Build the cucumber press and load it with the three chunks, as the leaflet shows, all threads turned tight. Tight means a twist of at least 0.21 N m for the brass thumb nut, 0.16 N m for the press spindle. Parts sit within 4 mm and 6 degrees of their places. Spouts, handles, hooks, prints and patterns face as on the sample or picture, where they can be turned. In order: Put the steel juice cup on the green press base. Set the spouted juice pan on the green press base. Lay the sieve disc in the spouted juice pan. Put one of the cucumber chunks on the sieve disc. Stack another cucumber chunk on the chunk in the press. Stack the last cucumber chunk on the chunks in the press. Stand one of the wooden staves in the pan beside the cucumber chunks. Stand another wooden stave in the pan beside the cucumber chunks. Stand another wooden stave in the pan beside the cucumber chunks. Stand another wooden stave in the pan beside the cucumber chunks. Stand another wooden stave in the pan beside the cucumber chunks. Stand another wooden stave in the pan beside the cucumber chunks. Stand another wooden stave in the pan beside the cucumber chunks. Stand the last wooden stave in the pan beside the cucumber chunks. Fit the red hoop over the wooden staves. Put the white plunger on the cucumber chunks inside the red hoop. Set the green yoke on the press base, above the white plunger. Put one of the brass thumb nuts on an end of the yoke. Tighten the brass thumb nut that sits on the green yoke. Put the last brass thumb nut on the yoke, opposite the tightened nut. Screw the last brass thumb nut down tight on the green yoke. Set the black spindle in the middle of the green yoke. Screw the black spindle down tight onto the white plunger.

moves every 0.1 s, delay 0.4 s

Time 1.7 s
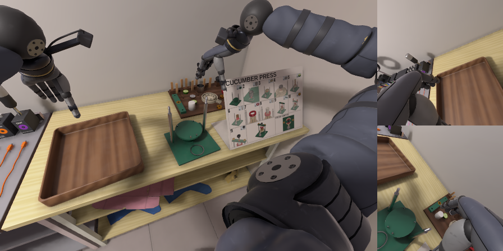C543 R520564375500600500431500573096t515488623i521606624m504606625r487607622l472604602e603530314 L416564339500600500569500428096t515512623i521394624m504394625r487393622l472396602e401544252 E456543

hold
R500498500 L500498500
R500495500e500495500 L500495500e500495500
R500490499e500489500 L500490500e500490500
R500485499e500484500 L500485499e500485500
R500480499e500481500 L500480499e500481500
R500476500e500479501 L500476499e500477500
R500473500e499477501 L500472500e501474500
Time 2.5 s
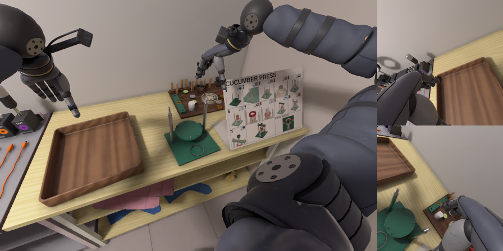C543 R520564375500600500431500573096t515488623i521606624m504606625r487607622l472604602e603531313 L416564339500600500569500427096t515512623i521394624m504394625r487393622l472396602e401544252 E456543

R500475500e499478501 L500475500e501476500
R500478500e500479500 L500479500e500479500
R499478500e500479500 L500479500e500479500
R499479500e500479500 L500479500e500479500
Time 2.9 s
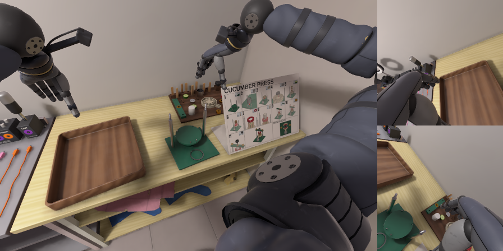C543 R520563375500600500431500573096t515488623i521606624m504606625r487607622l472604602e602531314 L416563339500600500569500427096t515512623i521394624m504394625r487393622l472396602e401543252 E456543

R500479499e500479500 L500478500e500479500
R500478499e500479500 L500478499e500479500
R500479500e500479500 L500479499e500480500
R500481500e500480500 L500481500e500480500
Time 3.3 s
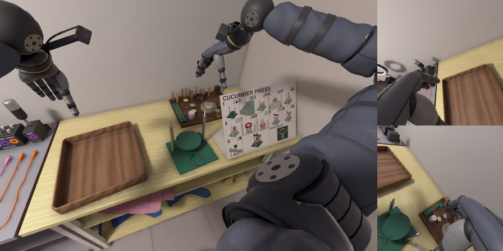C543 R520563375500600500431500573096t515488623i521606624m504606625r487607622l472604602e602531314 L416562339500600500569500428096t515512623i521394624m504394625r487393622l472396602e401544252 E456543

R500481500e500480500 L500481500e500480500
R500479500e500480500 L500479500e500480500
R500479500e500479500 L500479500e500480500
R500479499e500479500 L500480499e500479500
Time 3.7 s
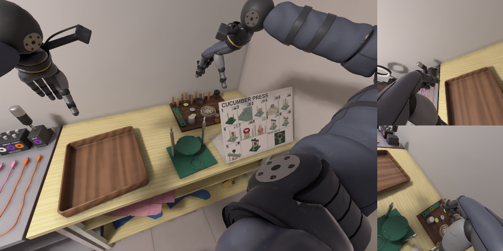C543 R520563375500600500431500573096t515488623i521606624m504606625r487607622l472604602e602530314 L416562339500600500569500427096t515512623i521394624m504394625r487393622l472396602e401543252 E456543

R500480499e500479500 L500480499e500479500
R500480500e500479500 L499479500e500479500
R500479500e500479500 L499478500e500479500
R500478500e500479500 L500479500e500479500
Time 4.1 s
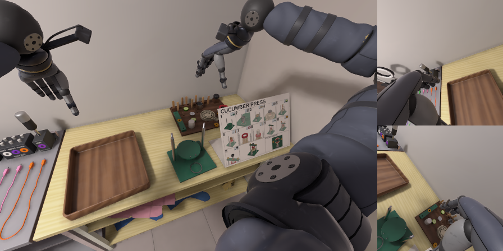C543 R520563375500600500431500573096t515488623i521606624m504606625r487607622l472604602e602530314 L417562339500600500569500427096t515512623i521394624m504394625r487393622l472396602e401543252 E456543

R500479500e500479500 L500480500e500480500
R500480499e500479500 L500480499e500480500
R500480499e500479500 L500480499e500480500
R500481500e500479500 L500482500e499480500
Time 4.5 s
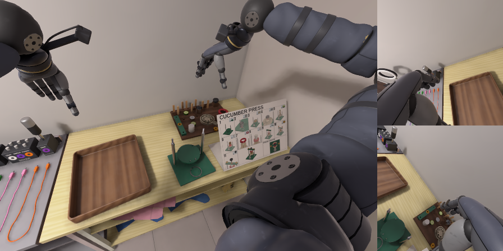C543 R520563375500600500431500573096t515488623i521606624m504606625r487607622l472604602e602532314 L416562339500600500569500428096t515512623i521394624m504394625r487393622l472396602e401544252 E456543

R499486500e501481499 L500486500e499483499
R499492500e500488499 L500491500e499490499
Re500496500
R500499500
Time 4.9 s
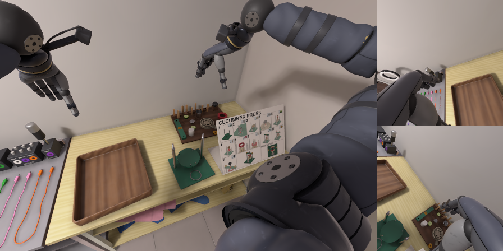C543 R520563375500600500431500573096t515488623i521606624m504606625r487607622l472604602e603531314 L416563339500600500569500428096t515512623i521394624m504394625r487393622l472396602e401543252 E456543

hold
hold
hold
E503502
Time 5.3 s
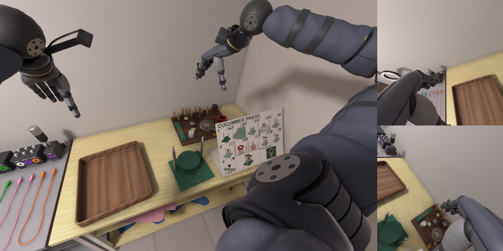C543 R520565375500600500431500573096t515488623i521606624m504606625r487607622l472604602e603530314 L416564339500600500569500428096t515512623i521394624m504394625r487393622l472396602e401544252 E456543

E521516
E551538
E583561
E602575
E601574
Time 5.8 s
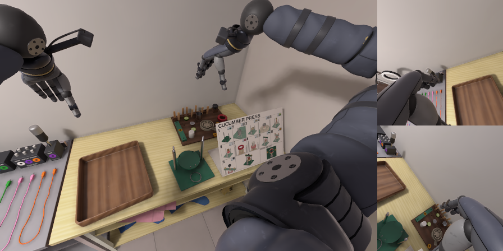C543 R521564375500600500432500573096t515488623i521606624m504606625r487607622l472604602e603530313 L417564339500600500568500427096t515512623i521394624m504394625r487393622l472396602e401543253 E457543

E578558
hold
hold
hold
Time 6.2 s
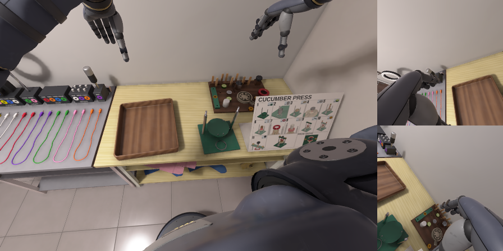C559 R575558360500600500464500593096t515488623i521606624m504606625r487607622l472604602e628524272 L466557366500600500536500407096t515512623i521394624m504394625r487393622l472396602e418537292 E479559

hold
hold
hold
hold
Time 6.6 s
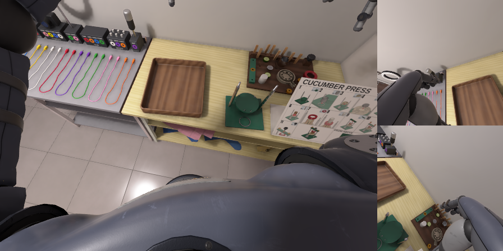C566 R595556349500600500479500598096t515488623i521606624m504606625r487607622l472604602e633522254 L487555372500600500521500402096t515512623i521394624m504394625r487393622l472396602e429535306 E488566

hold
R502502500500501500500
R505506502500502500500e501503500
R508510504500504501500e502508503
R511515505499505501500e503512503
R513520507499506501500e503513504
R514525508499507501500e504517503
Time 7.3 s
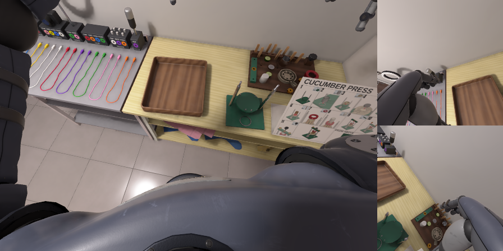C566 R596557349500600500481500598096t515488623i521606624m504606625r487607622l472604602e633522253 L488555372500600500521500402096t515512623i521394624m504394625r487393622l472396602e429535306 E488566

R514530509499508501500e503518507
R514534510498508501500e503520508
R512537511498508500500e502520511
R509539512498508499500e501520514
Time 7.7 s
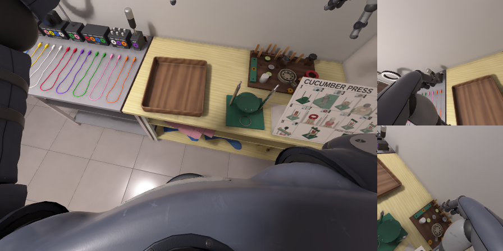C566 R600564351498600499488501599096t515488623i521606624m504606625r487607622l472604602e634526254 L488555372500600500521500402096t515512623i521394624m504394625r487393622l472396602e429535306 E488566

R506540513498507498500e501520514
R503540513498506497500e499518518
R500539514498505495500e499517519
R498537514499504494500e497515521
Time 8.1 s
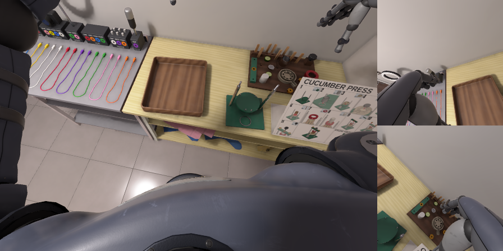C566 R606581356497600496501504600096t515488623i521606624m504606625r487607622l472604602e636537259 L488555372500600500521500402096t515512623i521394624m504394625r487393622l472396602e429535306 E488566

R496534514500502494500
R496531513500501493500
R495526513501501492500e495510519
R495522512501500492500e495508519
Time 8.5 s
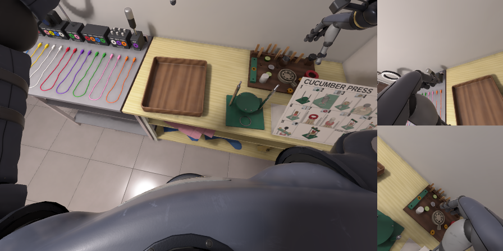C566 R607597362502600493509507599096t515488623i521606624m504606625r487607622l472604602e635544267 L488555372500600500521500402096t515512623i521394624m504394625r487393622l472396602e429535306 E488566

R496518512502499493500
R497514511502499493500
R497511509502499493500e496504513
R498508508502499494500e495489513 Le500500499
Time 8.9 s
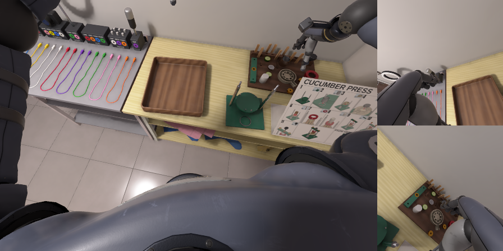C566 R606610368513599493511505599096t515488623i521606624m504606625r487607622l472604602e633549275 L488556372500600500521500402096t515512623i521394624m504394625r487393622l472396602e429535306 E488566

R499504507502499495500e497488511
R500503504501499496500e498493507
R500503501e500498503
R500501500
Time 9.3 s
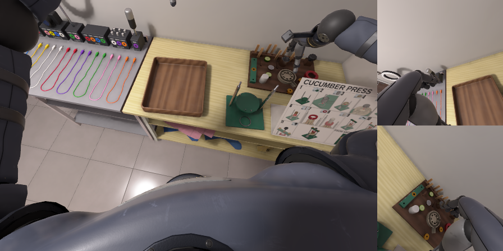C566 R605615372522598496510502599096t515488623i521606624m504606625r487607622l472604602e631551279 L488556372500600500521500402096t515512623i521394624m504394625r487393622l472396602e429535306 E488566

hold
hold
hold
hold
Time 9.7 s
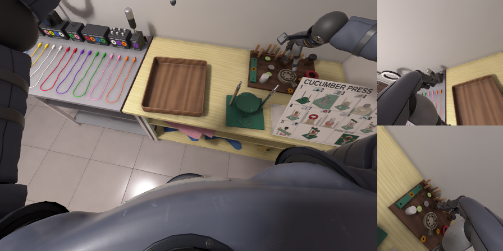C566 R605615373526597497509500600096t515488623i521606624m504606625r487607622l472604602e630547282 L488555372500600500521500402096t515512623i521394624m504394625r487393622l472396602e429535306 E488566

B500500503
B500500510
B500500518
B500500525
R498499501 L497500500 B500500531
B500500537
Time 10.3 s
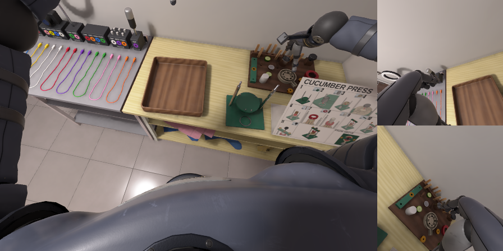C566 R605615373525597497509500600096t515488623i521606624m504606625r487607622l472604602e629547283 L488555372500600500521500402096t515512623i521394624m504394625r487393622l472396602e429535306 E488566

R498500500 B500500544
L499500499 B500500550
B500500555
R499499500 B500500560
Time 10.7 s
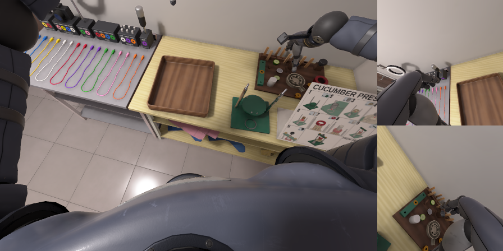C566 R605615374525597497509500600096t515488623i521606624m504606625r487607622l472604602e629547283 L488555372500600500521500402096t515512623i521394624m504394625r487393622l472396602e429535306 E488566

L498500500 B500500566
B500500571
R498499500 B500500574
B500500577
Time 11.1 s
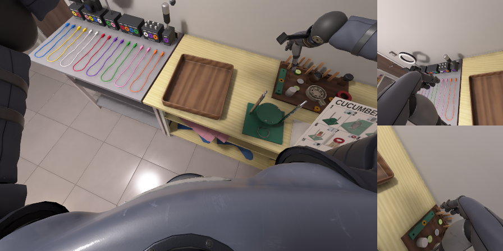C566 R605616374525597497509500600096t515488623i521606624m504606625r487607622l472604602e628547286 L487555372500600500521500402096t515512623i521394624m504394625r487393622l472396602e426535304 E488566

B500500580
B500500583
B500500585
B500500586
